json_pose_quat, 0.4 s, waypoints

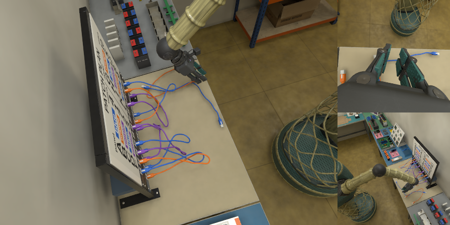R 673 -493 922, -50 24 -83, 43 90 1, 25. Base. Camera 981 39 1757, -11 -46 -88, -89 43 -12
{"arm": {"position": [0.673, -0.493, 0.922], "rotation": [0.281, -0.210, -0.934, -0.067], "gripper": 0.025}, "base": [0.000, 0.000, 0.000]}

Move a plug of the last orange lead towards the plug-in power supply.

{"arm": {"position": [0.667, -0.543, 0.898], "rotation": [0.193, -0.006, -0.981, -0.001]}}
